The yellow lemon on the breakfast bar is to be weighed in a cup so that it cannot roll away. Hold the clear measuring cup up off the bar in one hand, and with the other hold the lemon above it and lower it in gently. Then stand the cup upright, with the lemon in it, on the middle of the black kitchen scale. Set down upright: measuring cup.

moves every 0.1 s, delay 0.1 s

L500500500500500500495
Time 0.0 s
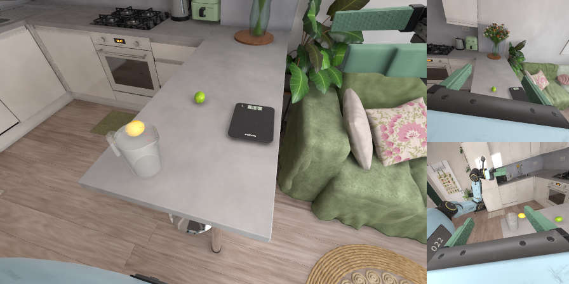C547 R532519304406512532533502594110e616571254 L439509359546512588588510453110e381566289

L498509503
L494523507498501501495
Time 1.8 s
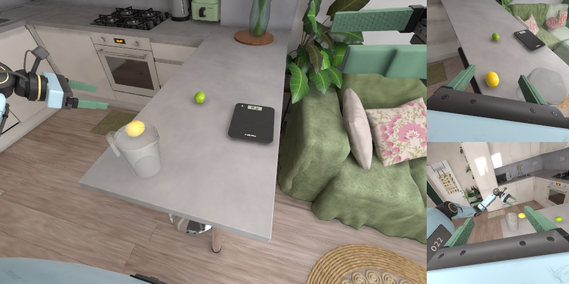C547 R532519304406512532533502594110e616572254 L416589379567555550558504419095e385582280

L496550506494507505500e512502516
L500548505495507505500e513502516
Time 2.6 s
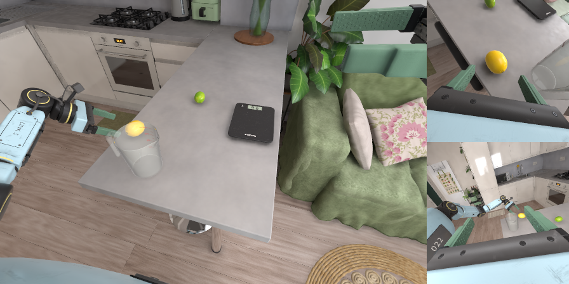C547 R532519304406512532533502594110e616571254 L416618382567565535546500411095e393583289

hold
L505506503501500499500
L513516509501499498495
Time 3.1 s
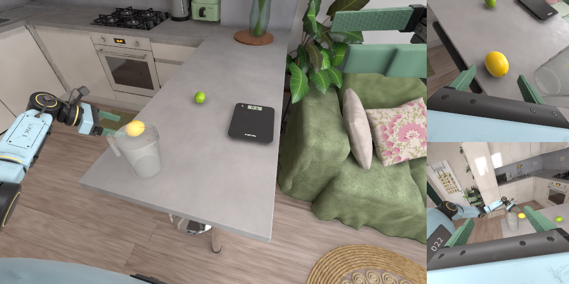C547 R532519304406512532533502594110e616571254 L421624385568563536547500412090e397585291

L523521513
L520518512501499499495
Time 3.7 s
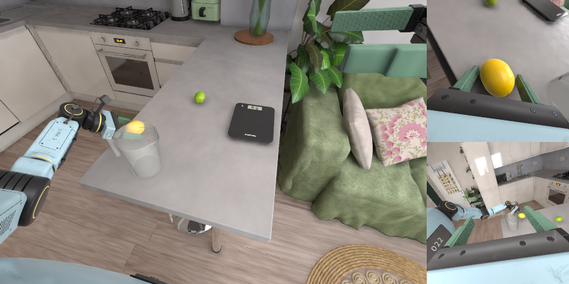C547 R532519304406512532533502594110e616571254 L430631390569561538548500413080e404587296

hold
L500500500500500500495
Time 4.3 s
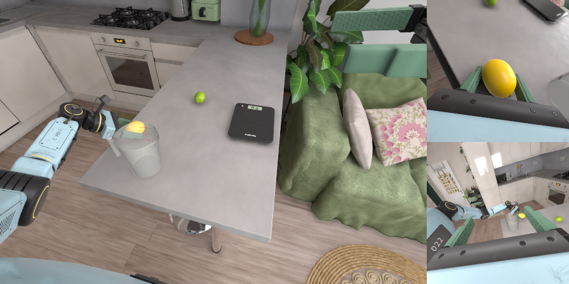C547 R532519304406512532533502594110e616571254 L430631390569561538548500413065e405587296

hold
hold
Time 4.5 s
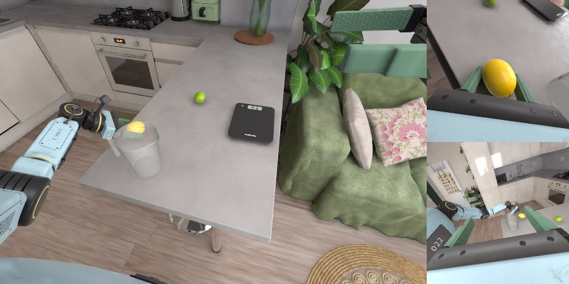C547 R532519304406512532533502594110e616571254 L430631390569561538548500413063e404587296

L500500500500500500495
L500500500500500500495
L500500500500500500505
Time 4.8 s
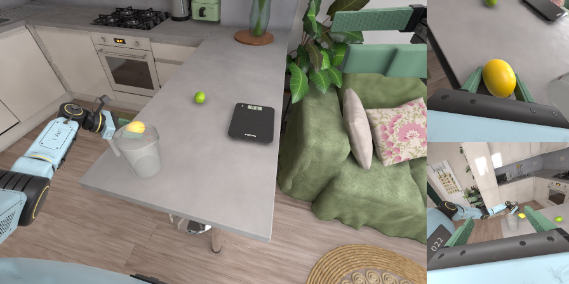C547 R532519304406512532533502594110e616571254 L430631390569561538548500413061e404587296

L500500500500500500505
R500500500500500500495
R496505505499499499500 L502490500501502499505
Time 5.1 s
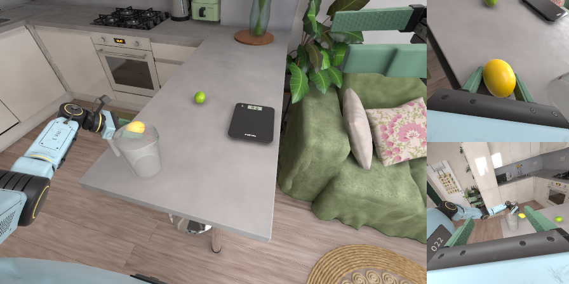C547 R532519304406512532533502594105e616571254 L430631390569561538548500413061e404587296

R489514514497498496495 L504476500503506499500
R482522523495497494500 L509462499505509498500
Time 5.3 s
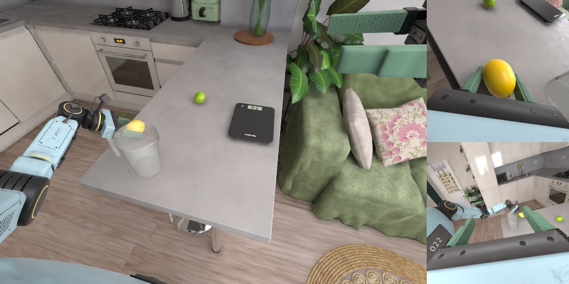C547 R531521306406514531532503595100e616571255 L430628390570560538547501412061e404587296

R477529530493496492495 L516454497507512497500e498495503
R475532533491496490500 L522451494509514496500e501497503
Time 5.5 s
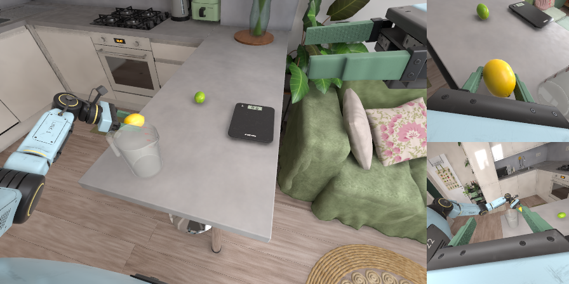C547 R526526311406520528529505595095e613571258 L433620389574558535540504408061e403586296

R475533535489495489495 L527451493511514496500
R476533535488495490500 L530454490511514496500
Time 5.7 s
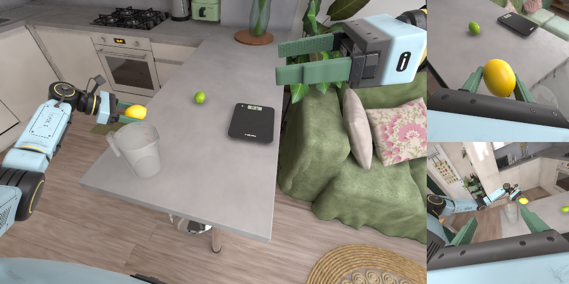C547 R521533319407529523527510596090e609570264 L438609388579553531530510405061e403585297

R476533534488495490495 L532457488512515495500
R476533532489495489500 L534461485513515495500
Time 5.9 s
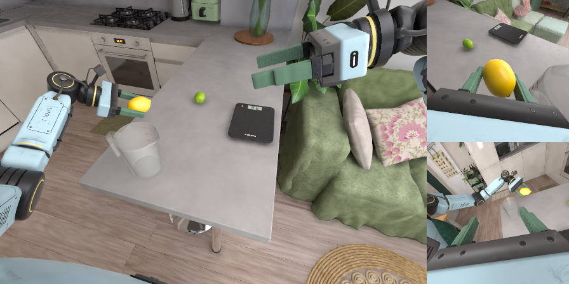C547 R514542328409539514523519596085e600566273 L446597385584547525518520404061e403585297

R476532531489494489500 L536464481513514495500
R476532530488495490500 L537468476513513496500e509510497
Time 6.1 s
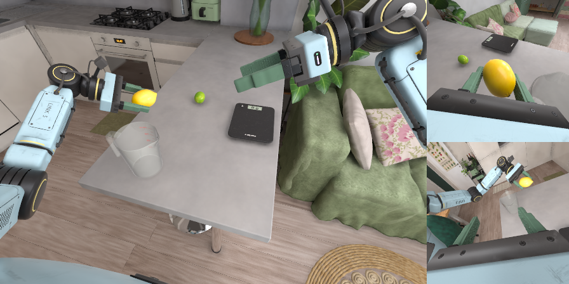C547 R510547333411546508521523595085e597564276 L452591382587543522511527404061e404585297

R475532528488495491500 L537472472513512496500
R475530525489495491500 L538478467513512496500
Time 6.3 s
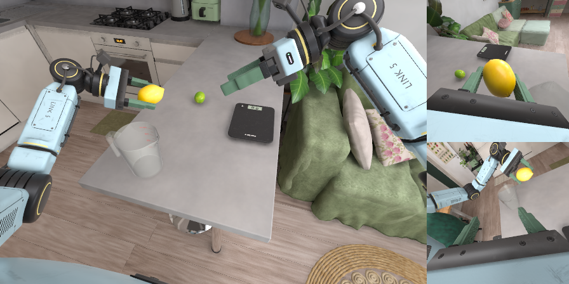C547 R505554340415552500518531593085e589561282 L460585376590539517503536407061e405587296

R476528522491495492500 L537485462512511496500
R478525516492496493500 L533493458511510497500
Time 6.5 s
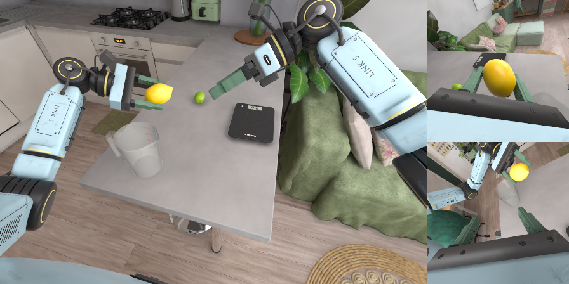C547 R499561345418557491516537591085e580557287 L468580369593535513496545411061e407590294

R481522511494497494500 L529499457510508497500
R485517507496498496500 L524504460508505498500e505520475
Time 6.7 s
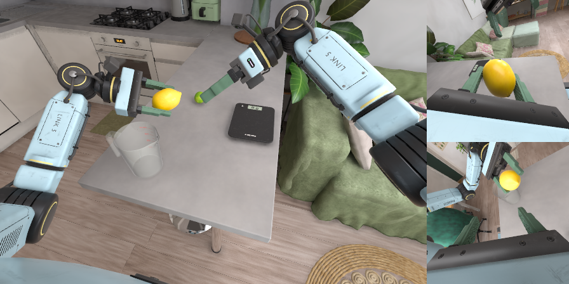C547 R495566348421560485515542590085e571553290 L475579359594532510491552415061e408594290

R488513503498498498500 L517507466505503499500e505517476
R493508500499499499500 L510506478503502499500e502510484
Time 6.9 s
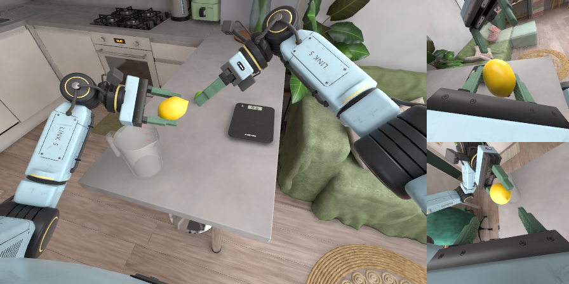C547 R492569349423562482515544589085e564551292 L480580351595530509489557418061e409598284

R497503500 L504502491
hold
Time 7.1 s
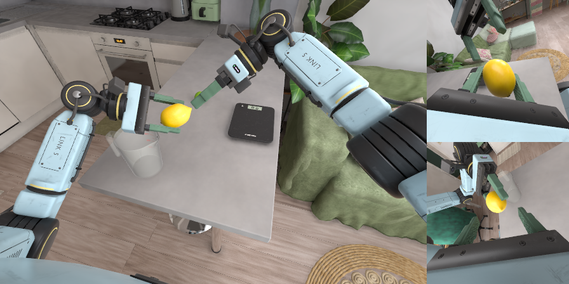C547 R491571349424562481514544589085e562550292 L481581347595529508489558419061e409601280

hold
R499500500 L500500500
R496503500498501500500 L503500500505499500500
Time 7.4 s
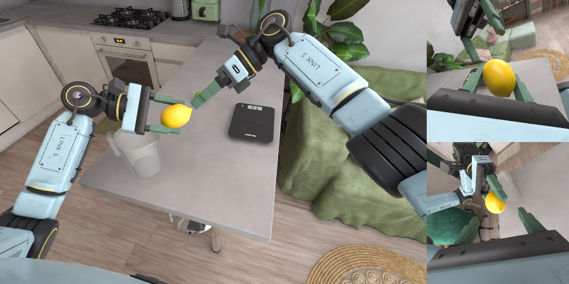C547 R490571349424562482515544589085e562550292 L481581347595529508489558419061e409601280

R492507500495501500500 L507500499510497499500
R488510497494501501500 L509500498512496499500
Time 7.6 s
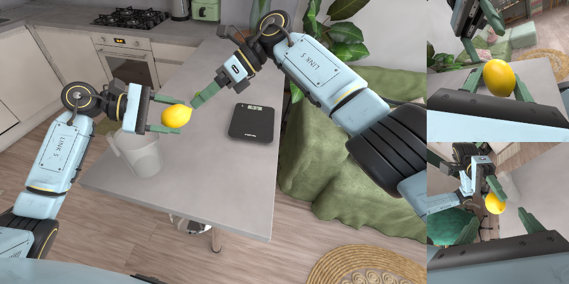C547 R490571349424562481515545588085e561550292 L482581347595529509489560421061e409601280

R486511493495502501495 L509499498513496499500
R487512492495502500500 L508499498512497498500
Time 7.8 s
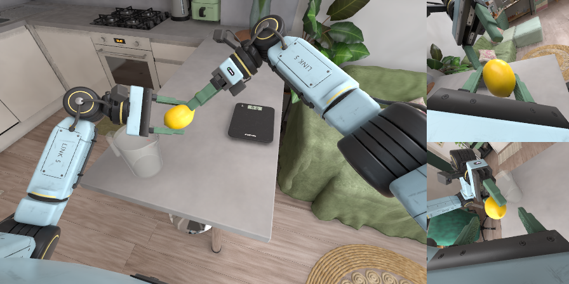C547 R486574348423560479515550585084e558552292 L484581347595527516493569428061e411604276

R488511492496501500495 L507499498510497499500
R488510494 L504499499506498499500
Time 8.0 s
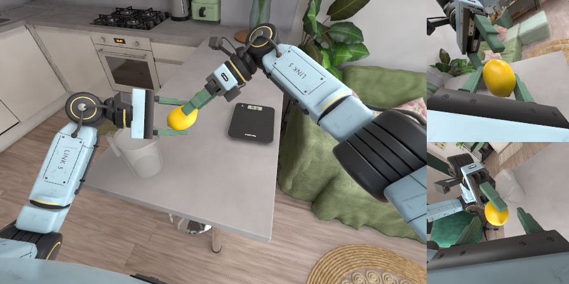C547 R484576347423560478517552584080e557553292 L486581346595524519495574433061e412605274

R489509496499500500495 L501500500
R494505498
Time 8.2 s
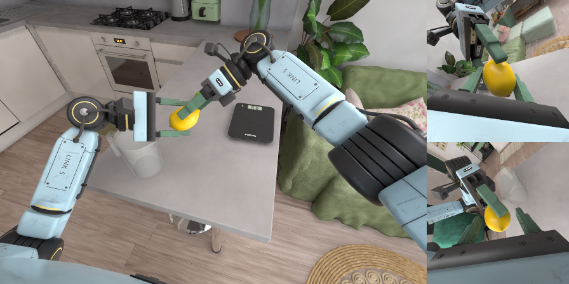C547 R482578346423559477517554583075e556554291 L487581346595523522496577437061e413606273

hold
hold
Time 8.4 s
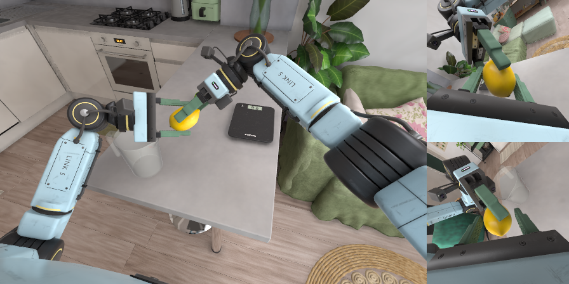C547 R480579345423559477517554582070e555555291 L487581346595522522497577437061e413606272

R500500500500500500495
hold
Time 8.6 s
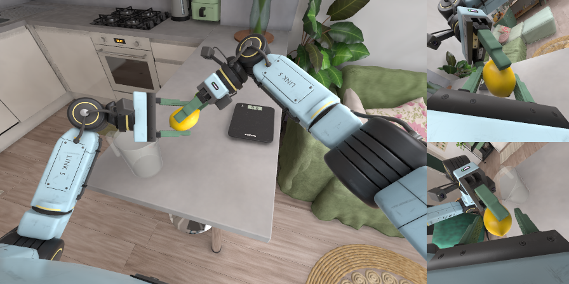C547 R480579345423559477517554582070e555555291 L487581346595522522497577437061e413606273

R499499500500500500495
R500499500
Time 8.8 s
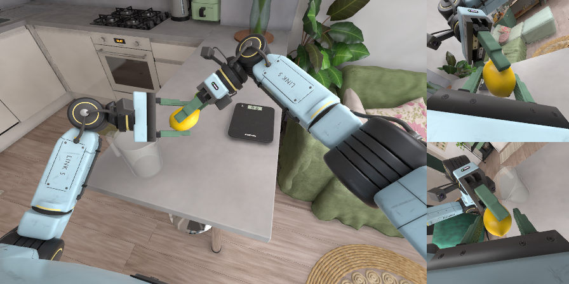C547 R480579345423559477517554582061e555555291 L487581346595522522497577437061e413606273

R500500500500500500495
hold
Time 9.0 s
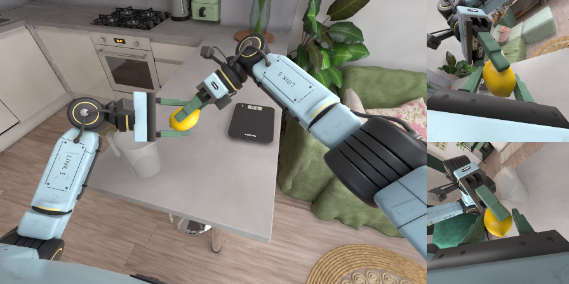C547 R480579345423559477517554582060e555555291 L487581346595522522497577437061e413606273

R501501500500501500495 L500499499500500500505
hold
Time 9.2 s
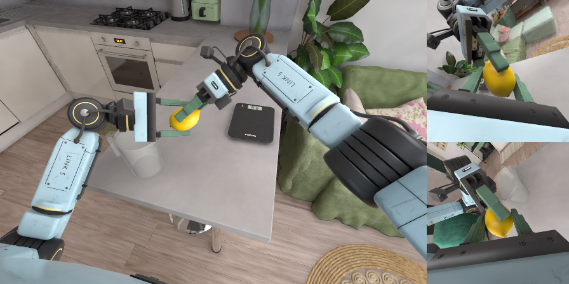C547 R480579345423559477516554582056e555555291 L487581346595523522497577437060e413606273

R501501501501500500495
R500501501
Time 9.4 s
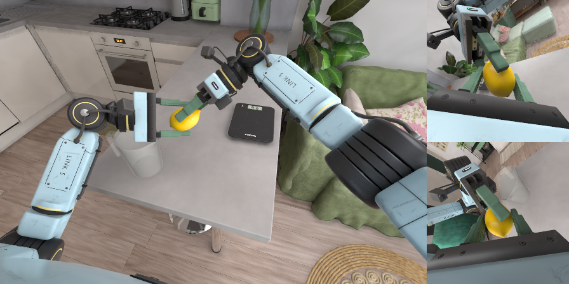C547 R480579345422559477517554582055e555555291 L487581346595523522496577437060e413606273

L499499500
R500501500500500500505
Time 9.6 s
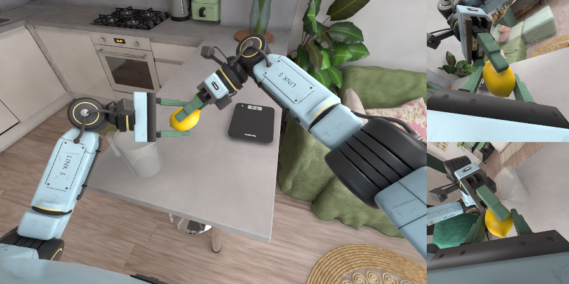C547 R480579345422559477516554582055e555555291 L487581346595523523497578437060e413606272

hold
L500499500500500500522
hold
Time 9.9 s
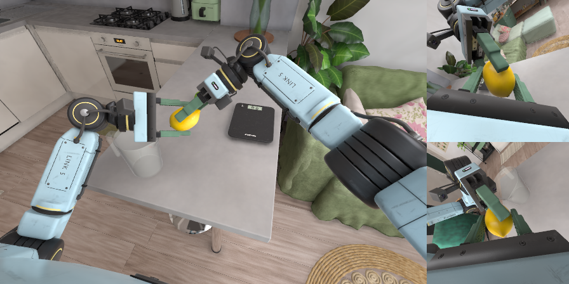C547 R480579345422558477516554582055e555555291 L487581346595523522496577437060e413606273

hold
R500499500500500500505
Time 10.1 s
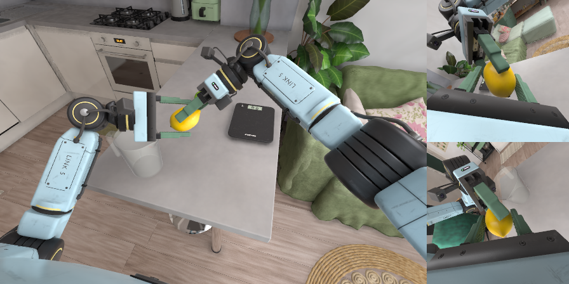C547 R480580345422559477516554582054e555555291 L487581346595523523496578437082e413606273

R500499500500500500505 L497500499
L485497496
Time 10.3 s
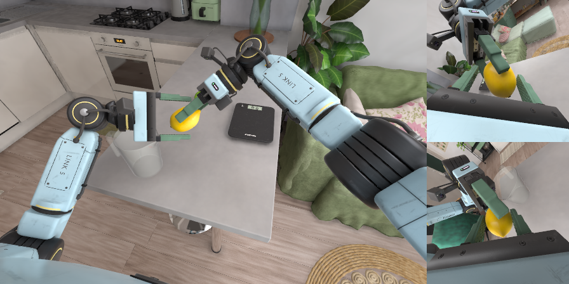C547 R480579345422559477517554582053e555555291 L486581346595523522496577437082e412606273

R500500500500500500505 L471494493500500500495e486497491
L459491491499500501500e480494490
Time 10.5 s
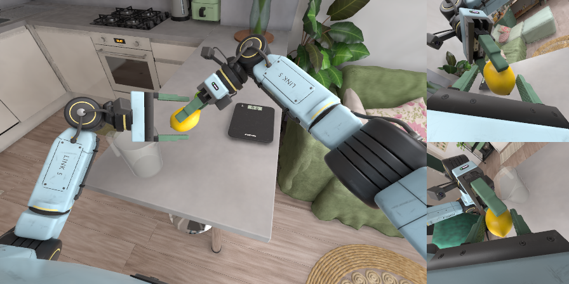C547 R480579345422559477517554582053e555555291 L482580345595523523496577437082e409605271

L454491491496501502495
R500499500 L450493495490501504500
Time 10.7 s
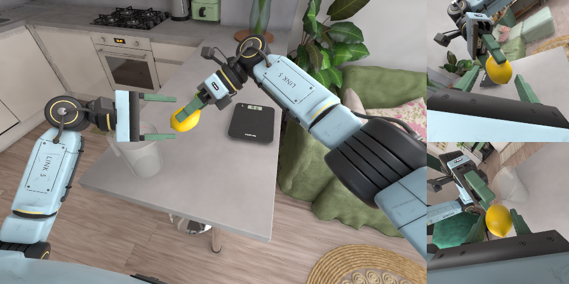C547 R480579345422559477517554582053e555555291 L475578344595523523496577436077e407604269

L448497500486501505495
L448501504484500506500
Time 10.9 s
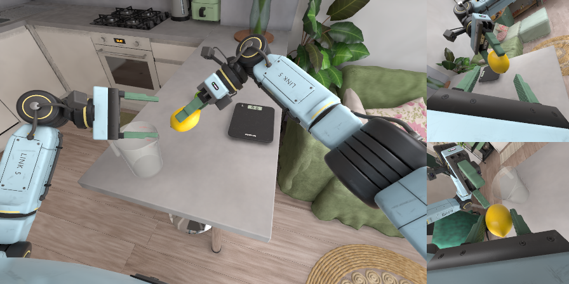C547 R480579345422559477517554582053e555555291 L465577342594527520494573432074e400601269

L449506506483500507495
L450511509483501508500
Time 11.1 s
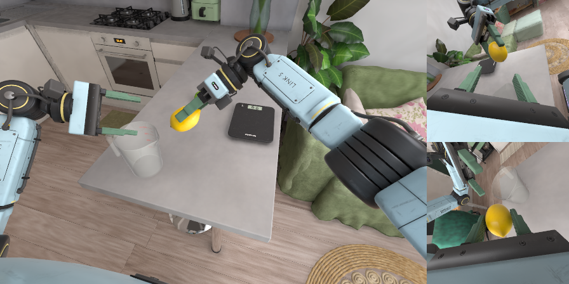C547 R480579345422559477517554582053e555555291 L451577344592535515490561421064e391593271

L451514512483501508500
L454520513483500508500e486476516
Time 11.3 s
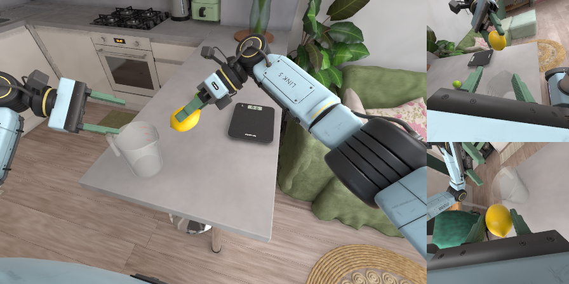C547 R480579345422559477517554582053e555555291 L440580346590542510486550414064e386587274

L458525514484500507500e490477517
L463530515484501507500e488471519
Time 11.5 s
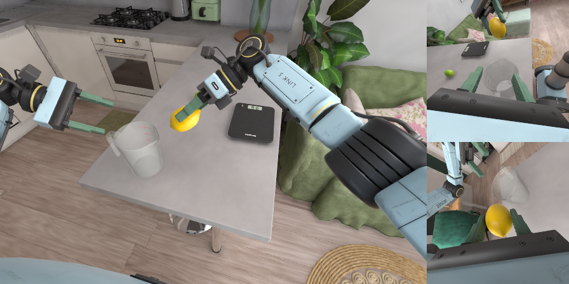C547 R480579345422559477517554582053e555555291 L432583348588547505484541410064e385584275

L468534515484501508500e492472522
L477539513484500508500e500480523
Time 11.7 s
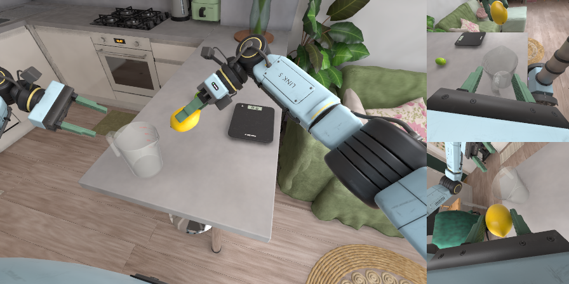C547 R480579345422559477517554582053e555555291 L424590351586551498481529406064e382578280

L487541509485500507500e509490523
L497537504487500505500
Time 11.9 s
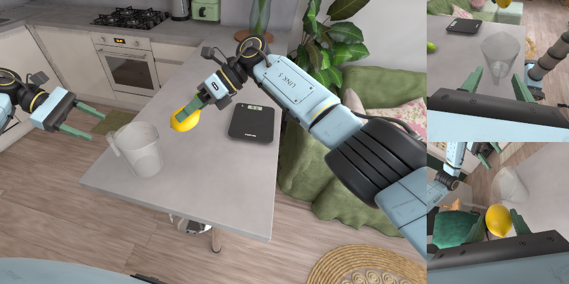C547 R480579345422559477517554582053e555555291 L418600355582556490479513403064e384573287

L505530500490500504500
L505517499495500503500
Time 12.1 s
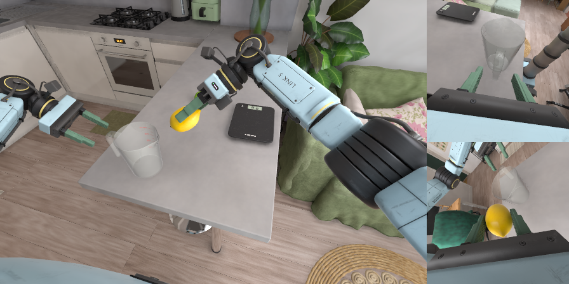C547 R480580345422559477517554582053e555555291 L418608355580558484479503402064e386574290

L502506500
hold
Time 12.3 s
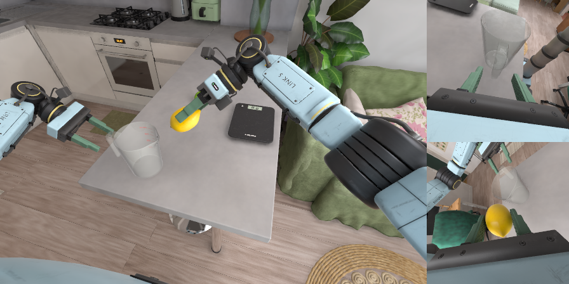C547 R480580345422559477517554582053e555555291 L419611355579559483478500402064e387574291

L500500500500500500500
L501501499
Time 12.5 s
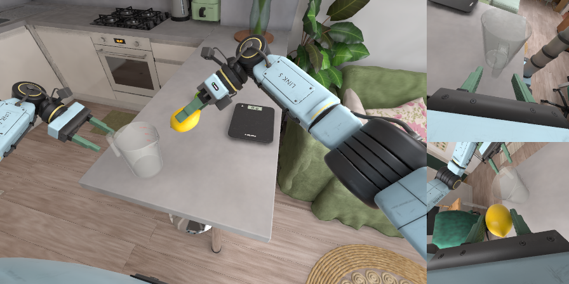C547 R480580345422559477517554582053e555555291 L419611355579559483478500402064e387575291

L509508498
L517515497500501499482
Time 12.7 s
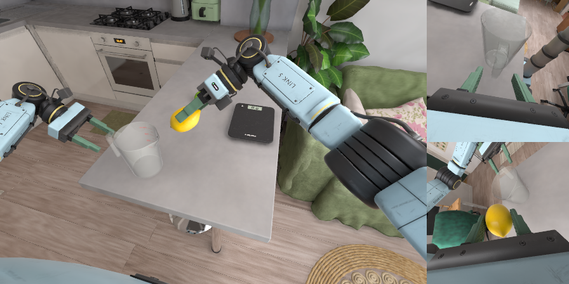C547 R480580345422559477517554582053e555555291 L420612355579559483478500402064e387575290

L522519496
L524518495499500499500
